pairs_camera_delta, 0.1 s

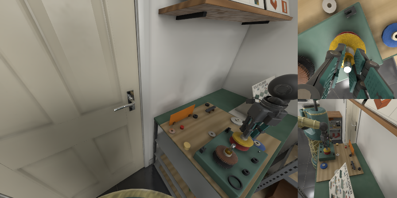R 466 151 463, 0 83 56, 98 12 -18, 18. Camera 561, 0 -83 -56

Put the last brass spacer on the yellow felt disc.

position x=+1 y=+14 z=+9 rotation rx=+0.0 ry=+0.0 rz=+0.0 grip=-18
